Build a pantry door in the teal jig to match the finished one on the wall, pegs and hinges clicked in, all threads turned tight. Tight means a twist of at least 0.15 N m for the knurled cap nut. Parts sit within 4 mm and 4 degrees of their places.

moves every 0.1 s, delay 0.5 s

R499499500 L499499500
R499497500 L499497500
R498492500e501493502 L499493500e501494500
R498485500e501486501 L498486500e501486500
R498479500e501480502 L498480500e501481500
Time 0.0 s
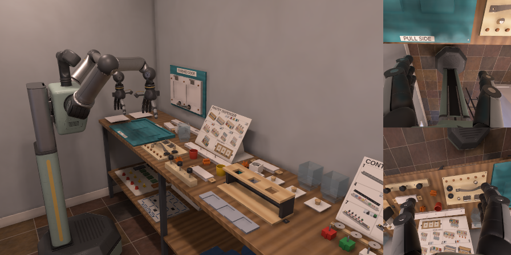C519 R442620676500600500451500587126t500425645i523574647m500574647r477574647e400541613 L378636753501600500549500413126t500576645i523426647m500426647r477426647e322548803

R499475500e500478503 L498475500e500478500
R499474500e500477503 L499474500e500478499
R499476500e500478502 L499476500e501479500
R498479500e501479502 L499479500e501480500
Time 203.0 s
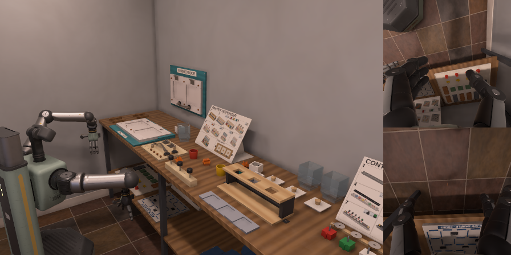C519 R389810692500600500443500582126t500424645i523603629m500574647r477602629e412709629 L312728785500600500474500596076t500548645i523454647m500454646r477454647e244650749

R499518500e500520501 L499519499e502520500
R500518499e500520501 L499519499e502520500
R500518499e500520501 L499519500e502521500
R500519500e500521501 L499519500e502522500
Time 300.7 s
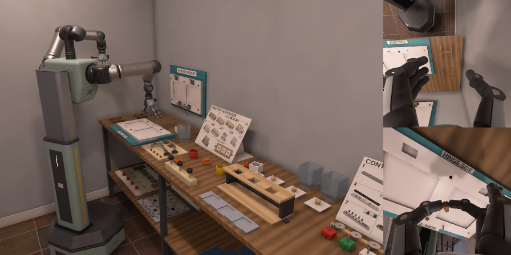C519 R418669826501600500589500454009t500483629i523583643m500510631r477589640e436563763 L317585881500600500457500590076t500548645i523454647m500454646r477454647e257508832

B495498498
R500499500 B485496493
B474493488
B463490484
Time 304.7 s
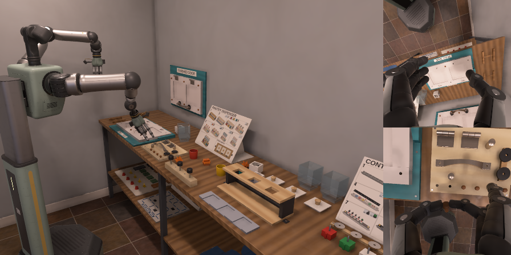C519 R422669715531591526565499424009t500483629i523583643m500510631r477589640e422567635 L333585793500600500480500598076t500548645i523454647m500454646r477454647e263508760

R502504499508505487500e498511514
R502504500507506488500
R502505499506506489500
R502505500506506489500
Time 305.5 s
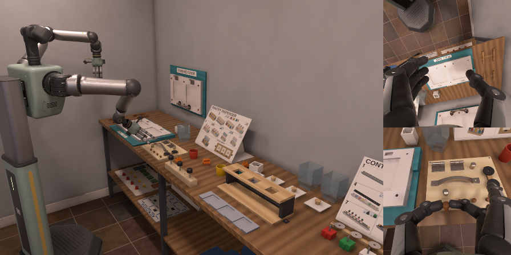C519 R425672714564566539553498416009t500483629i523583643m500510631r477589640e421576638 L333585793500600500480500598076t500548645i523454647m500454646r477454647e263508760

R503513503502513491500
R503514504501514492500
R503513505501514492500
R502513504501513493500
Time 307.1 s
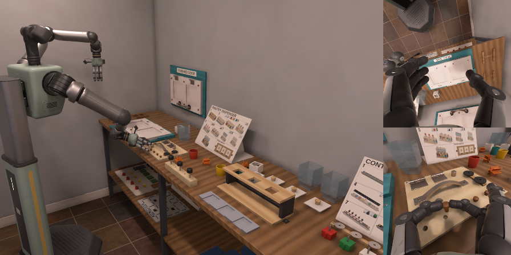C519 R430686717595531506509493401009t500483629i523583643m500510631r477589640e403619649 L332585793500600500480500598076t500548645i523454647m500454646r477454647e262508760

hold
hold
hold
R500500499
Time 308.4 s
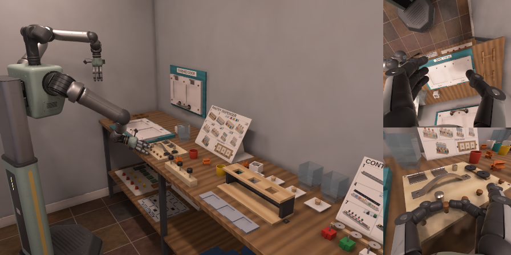C519 R430692718595531507509493401009t500483629i523583643m500510631r477589640e401619653 L332585793500600500480500598076t500548645i523454647m500454646r477454647e263508760

hold
Rt500502499m500498499r500501499
Rt500501500m500499500r500501500
Rt500499500m500501500
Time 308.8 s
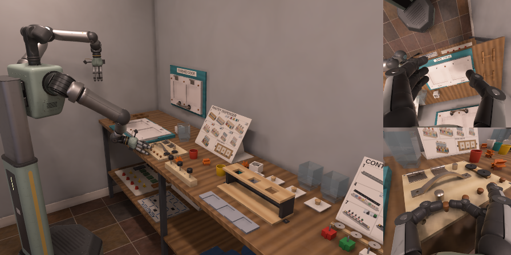C519 R430692718595531507509493401009t500483629i523583643m500510631r477589640e401620653 L332585793500600500480500598076t500548645i523454647m500454646r477454647e263508760

hold
Rt500498500m500501500
Rt500498500
Rt500494499i500501499m500505499
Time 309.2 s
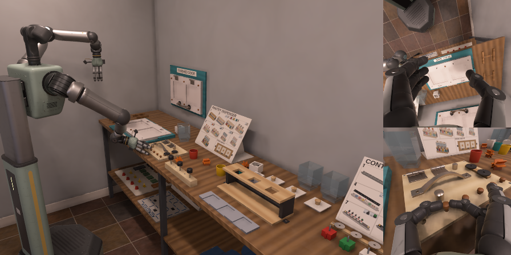C519 R430692718595531507509493401010t500483629i523583643m500511631r477588641e401620653 L332585793500600500480500598076t500548645i523454647m500454646r477454647e263508760

Rt500495500i500510494m500507499r500507495
Rt500497500i500513491r500510493
Rt500500501i500513491m500503500r500510492
Rt500502500i500511492r500507494
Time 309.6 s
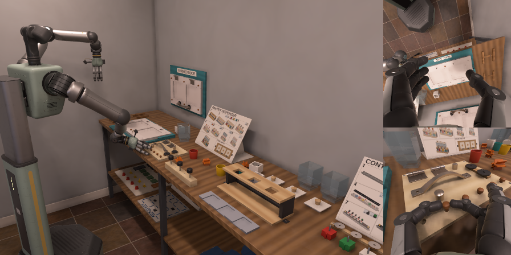C519 R430692718595531507509493401013t500482629i523583643m500512631r477589640e401620653 L332585793500600500480500598076t500548645i523454647m500454646r477454647e263508760

hold
Ri500505496
Ri500503497
hold
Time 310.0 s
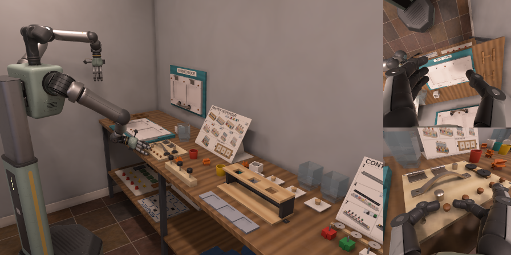C519 R430692718595531507509493401023t500478629i523593636m500518630r477597634e401620653 L332585793500600500480500598076t500548645i523454647m500454646r477454647e263508760

Rr500504496
hold
Rr500503498
hold
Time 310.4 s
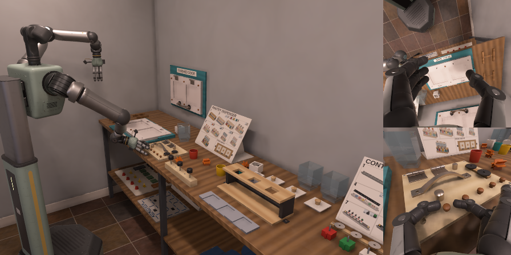C519 R430692718595531507509493401021t500479629i523600631m500518630r477598633e401620653 L332585793500600500480500598076t500548645i523454647m500454646r477454647e263508760

Rr500504496
Rr500503497
hold
R499498500
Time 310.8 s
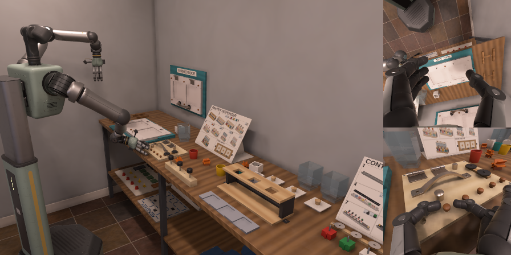C519 R430692718595531507509493401021t500480629i523602629m500518630r477598633e401620653 L332585793500600500480500598076t500548645i523454647m500454646r477454647e263508760

R499492500
R499486499
R499483498
R499483498500498501500
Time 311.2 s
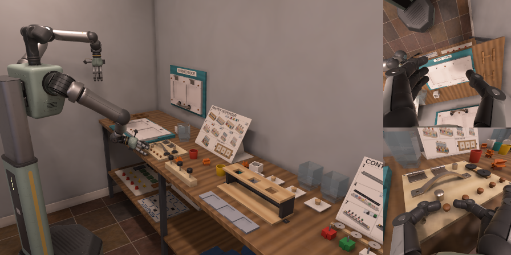C519 R430692718595531507509493401021t500480629i523602629m500518630r477602630e401620653 L332585793500600500480500598076t500548645i523454647m500454646r477454647e263508760

R498484497500494503500
R497483496500490505500
R496483495500488506500
R495484495499487507500
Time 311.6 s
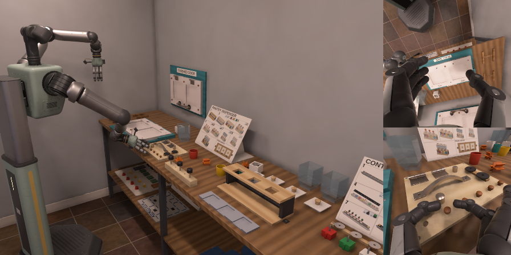C519 R430688718595531507509493401021t500480629i523602629m500518630r477602629e402619650 L332585793500600500480500598076t500548645i523454647m500454646r477454647e263508760

R494485495499486508500
R494485496499486508500
R495486496498487509500
R496487495497489510500e514439510
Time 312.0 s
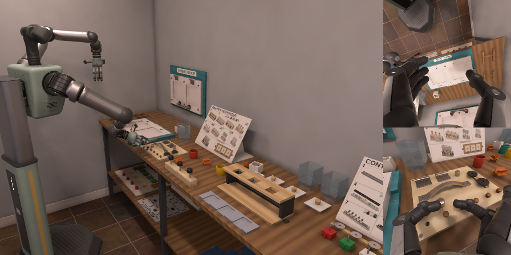C519 R429681717591537519523494403021t500480629i523602629m500518630r477602629e409612644 L332585793500600500480500598076t500548645i523454647m500454646r477454647e262508760

R498489495496493510500e509452502
R498491496495496511500e504468494
R498493498494498512500
R498494498493499512500
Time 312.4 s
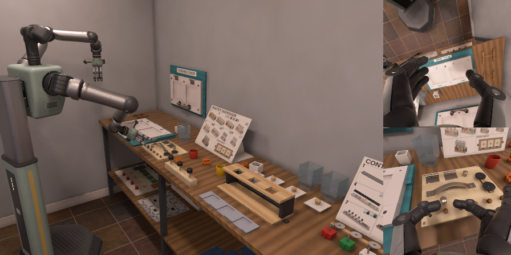C519 R426676716581547535541496409021t500480629i523602629m500518630r477602629e416598643 L333585793500600500480500598076t500548645i523454647m500454646r477454647e263508760

R499495499493499512500
R499494500493500513500
R499494500493501514500
R499495499492501514500
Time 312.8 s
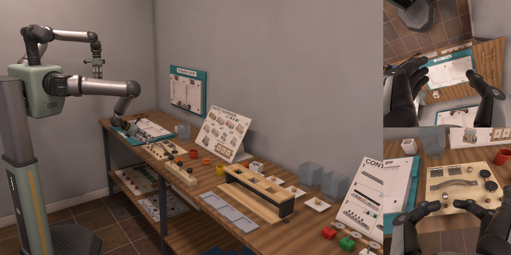C519 R425672714567563538550499414021t500480629i523602629m500518630r477602629e421576642 L332585793500600500480500598076t500548645i523454647m500454646r477454647e263508760

R500495500491501514500
R499496500491502515500
R499497500492502515500
R500497500492502515500
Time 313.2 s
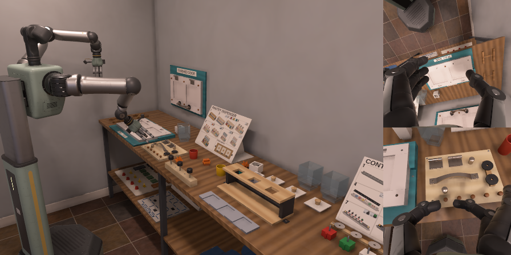C519 R425671714556577532551499414021t500480629i523602629m500518630r477602629e421572639 L333585793500600500480500598076t500548645i523454647m500454646r477454647e263508760

R500497500492502515500
R499497500492503515500
R500497500493503515500
R500497500493503514500
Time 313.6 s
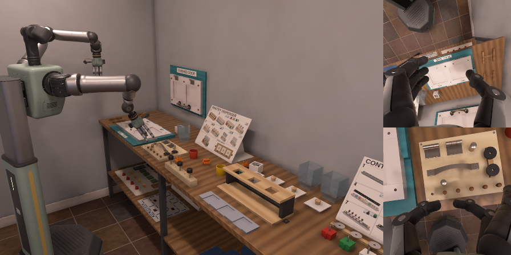C519 R425669714538590520549500413021t500480629i523602629m500518630r477602629e421568638 L333585793500600500480500598076t500548645i523454647m500454646r477454647e263508760

R499498500494502512500
R499498500495502509500
R499499499497501505500
hold
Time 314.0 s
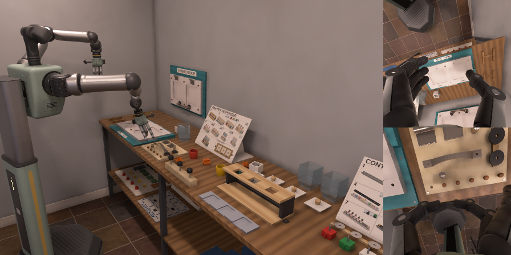C519 R425669714516598508545500411021t500480629i523602629m500518630r477602629e421567641 L333585793500600500480500598076t500548645i523454647m500454646r477454647e262508760

hold
hold
R499499500
Rt500500501m500501501
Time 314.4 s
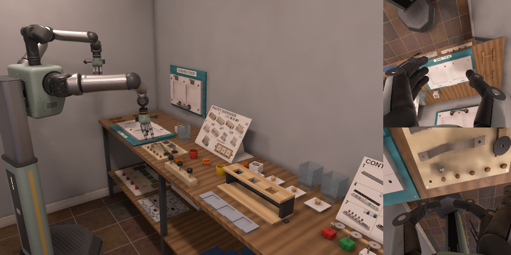C519 R425668714500600500542500409021t500480629i523602629m500518630r477602629e420567646 L333585793500600500480500598076t500548645i523454647m500454646r477454647e262508760

Rt500493508m500508507
Rt500475517m500525516
Rt500458517m500539516
Rt500453509m500543509
Rt500465502m500534501
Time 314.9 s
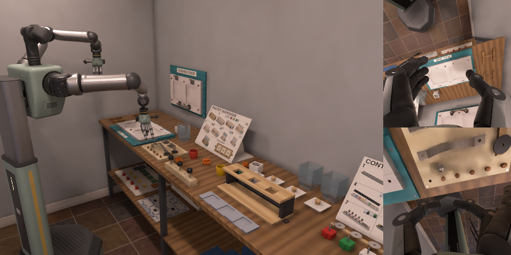C519 R424668714500600500542500409021t500480629i523602629m500518630r477602629e420567646 L333585793500600500480500598076t500548645i523454647m500454646r477454647e262508760

Rt500479497
hold
Rt500496499
R498499497500502500500t500501500m500498500e501497500
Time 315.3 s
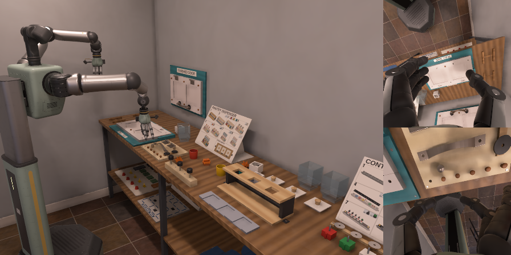C519 R424669714500600500542500409077t500453646i523602629m500547647r477602629e420567646 L333585793500600500480500598076t500548645i523454647m500454646r477454647e262508760

R496499489500509500500t500506500m500494500
R494499480500517500500t500509500m500491500
R493500471500524500500t500511500m500490500
R491500465500529500500t500510500m500489500
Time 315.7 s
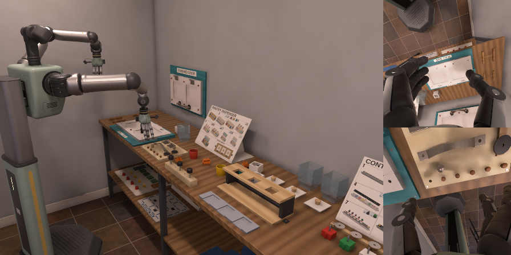C519 R424669714500600500542500409126t500426645i523602629m500573647r477602629e420567646 L333585793500600500480500598076t500548645i523454647m500454646r477454647e262508760

R490500459500535500500t500508500m500489500
R489500455500538500500t500506500m500489500
R488501454500540500500t500505499m500489499
R487501453499541500500t500506499m500489499e496502457
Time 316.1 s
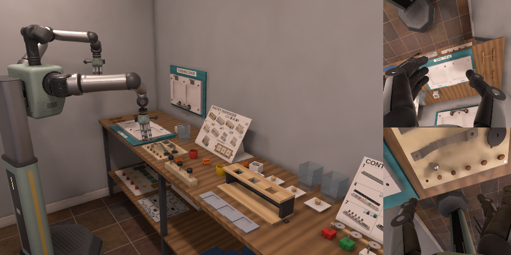C519 R423669708500600500525500403116t500432645i523602629m500566647r477602629e421567638 L333585793500600500480500598076t500548645i523454647m500454646r477454647e262508760

R487500454499541500500t500507499m500489500e494500460
R488500454500541501500t500508500m500489501
R488501454500541501500t500509500m500488501
R487501452499541500500t500509500m500488500
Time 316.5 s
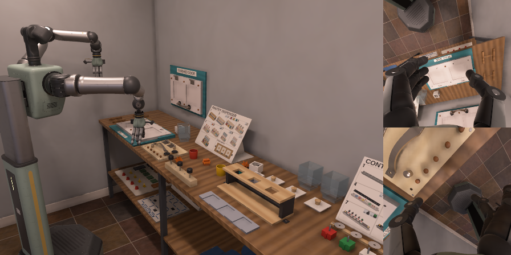C519 R419669690500600500472500404094t500441646i523602629m500553647r477602629e422570619 L333585793500600500480500598076t500548645i523454647m500454646r477454647e262508760

R487500453499541500500t500509500m500488500
R488500455500540500500t500509500m500488500
R488501454500541500500t500509500m500493500
R488501454500541500500t500510500m500494500
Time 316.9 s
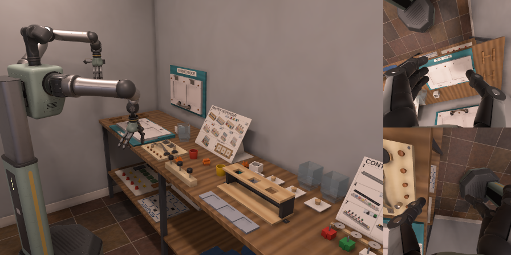C519 R415670672500600501427501431077t500447645i523602629m500542647r477602629e419571604 L333585793500600500480500598076t500548645i523454647m500454646r477454647e263508760

R487500453500541501500t500511500m500496500
R488500454500540501500t500512500e462500460
R488501455499540500500t500512500e461501462
R488501457499539500500t500502499m500496499e460498466
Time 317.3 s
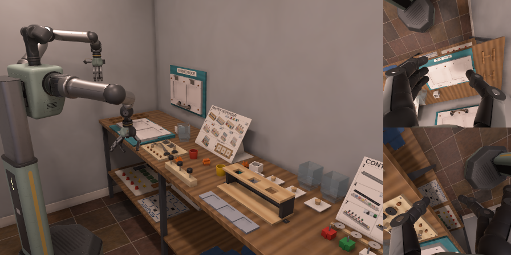C519 R409670649500600500400500494051t500457645i523602629m500526647r477602629e407572579 L333585792500600500480500598076t500548645i523454647m500454646r477454647e263509760

R489501459500535500500t500504498i500498502m500491497r500496503e462489473
R490500465500530500500t500503500i500501500m500500499r500501500
R492500472500524501500t500504500m500503500
R495499479500519500500
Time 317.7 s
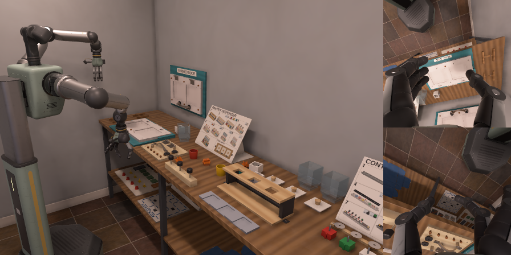C519 R405671631500600501412500547037t500467645i523602629m500522647r477602629e395572564 L333585792500600500480500598076t500548645i523454647m500454646r477454647e263509760

R497500488499510500500t500501500i500499501m500499500
Rt500503499i500497503m500493498r500496504
R498499500500500500500t500499500i500499500m500501500r500500501
Rt500503500i500499500m500498500r500499501
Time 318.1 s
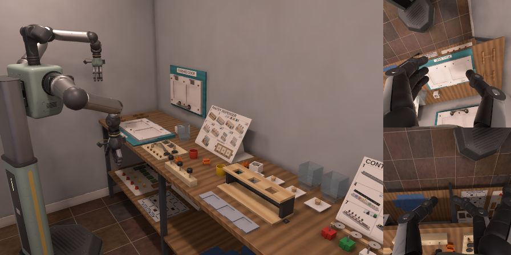C519 R400672613500600500448500585026t500473644i523602630m500516645r477600631e378568551 L333585792500600500480500598076t500548645i523454647m500454646r477454647e263509760

Rt500501501i500501499m500504502r500501498
R499499500i500504496m500503501
Ri500504496r500503497 B505502502
Ri500504496r500502498 B514504506
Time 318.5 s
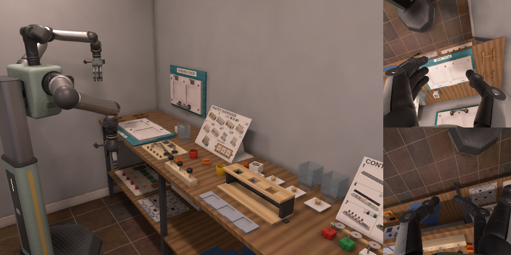C519 R399672608500600500464500593025t500476644i523602629m500519645r477602629e372567548 L333585792500600500480500598076t500548645i523454647m500454646r477454647e263509760

Ri500502498 B524507510
B532510513
B540513516
Rr500503498 B547514519
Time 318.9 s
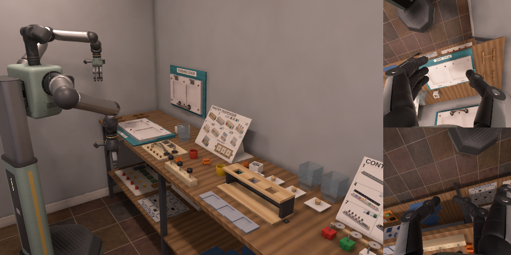C519 R399672608500600500464500593025t500477645i523599632m500520646r477599632e372567548 L333585792500600500480500598076t500548645i523454647m500454646r477454647e263509760

Ri500502498 B551516521
Rr500504496 B555518523
Rr500503497 B558518524
B558518524
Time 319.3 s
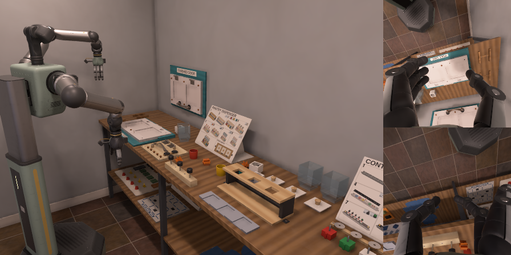C519 R404672622500600500461500592026t500477645i523599633m500521646r477598633e381567565 L332585805500600500477500597076t500548645i523454647m500454646r477454647e264509773

Ri500503498 B558519524
B555518523
Ri500504496 B552516521
Ri500504496 B548515520
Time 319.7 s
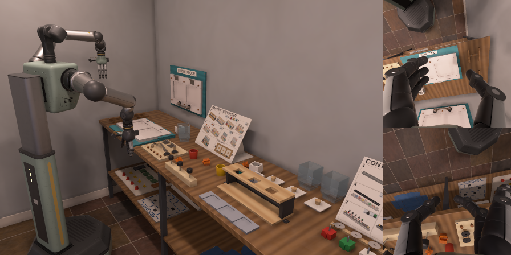C519 R415672654500600500455500589026t500477645i523597634m500521646r477601631e396567596 L331585831500600500471500596076t500548645i523454647m500454646r477454647e264509795

B541513517
B532510514
B525507510
B516505506
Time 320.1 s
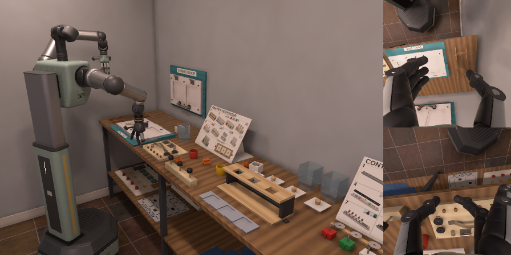C519 R422672684500600500449500586026t500477645i523599633m500521646r477602629e405567620 L327586856500600500465500594076t500548645i523454647m500454646r477454647e263509812

hold
hold
hold
hold
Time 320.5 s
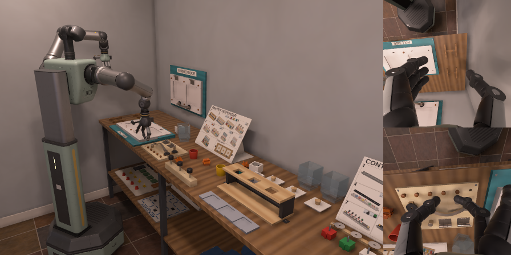C519 R427672712500600500444500583026t500477645i523602629m500521646r477602629e414567648 L323586878500600500459500591076t500548645i523454647m500454646r477454647e261508831

hold
hold
hold
hold
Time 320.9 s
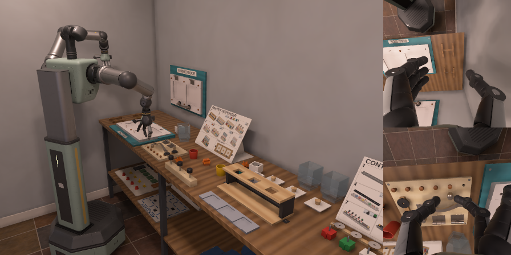C519 R428672715500600500444500583026t500477645i523603629m500521646r477602629e414567650 L322585880500600500459500591076t500548645i523454647m500454646r477454647e261508833

hold
hold
R496509503
R494519507500499500500
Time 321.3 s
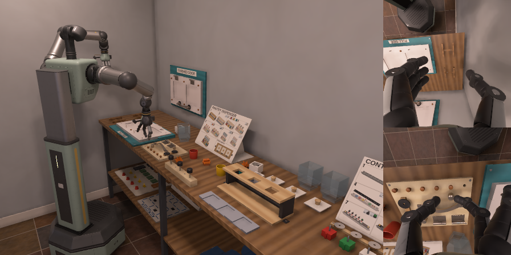C519 R428672715500600500444500583026t500477645i523603629m500521646r477602629e415567650 L322585880500600500459500591076t500548645i523454647m500454646r477454647e261509833

R494521508
R495518506
R496510503
hold
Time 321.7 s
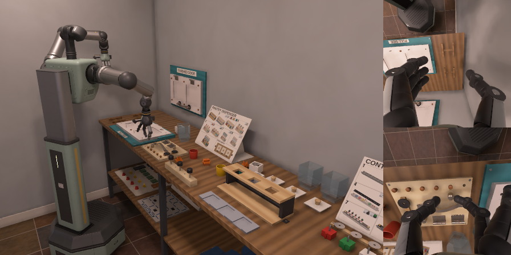C519 R428672715500600500444500583026t500477645i523603629m500521646r477602629e415567650 L322585880500600500459500591076t500548645i523454647m500454646r477454647e261508833

R498499499
hold
hold
hold
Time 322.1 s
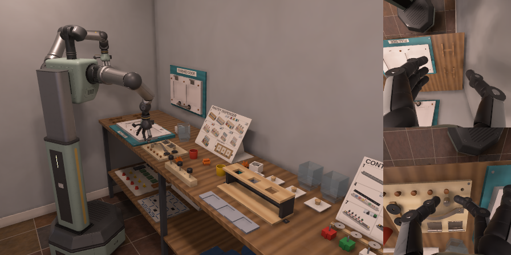C519 R426681718500600500443500582026t500477645i523603629m500521646r477602629e421569656 L322585880500600500459500591076t500548645i523454647m500454646r477454647e261509833

R499499501
R499499501
hold
hold
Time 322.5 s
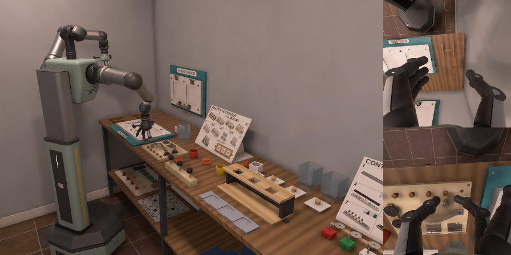C519 R425681718500600500443500582026t500477645i523603629m500521646r477602629e421569656 L322585880500600500459500591076t500548645i523454647m500454646r477454647e261508833

R502507500
R504515500e507506506
R503517499
R501515500
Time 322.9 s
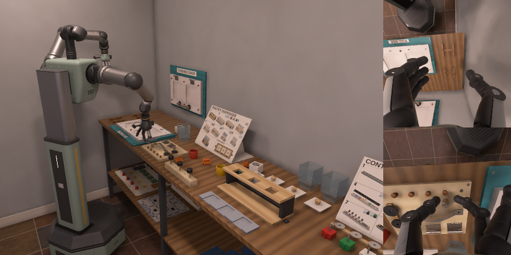C519 R426681718500600500443500582026t500477645i523603629m500521646r477602629e421569656 L322585880500600500459500591076t500548645i523454647m500454646r477454647e261509833

R499514499
R498512499
R498506499
hold
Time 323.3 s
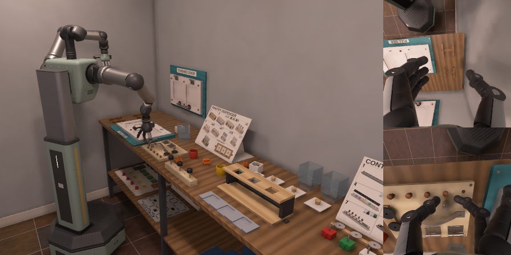C519 R427687718500600500443500582026t500477645i523603629m500521646r477602629e424570658 L322585880500600500459500591076t500548645i523454647m500454646r477454647e261508833

R499501500
hold
Rt500502500m500499500
R499500499t500505500m500496500
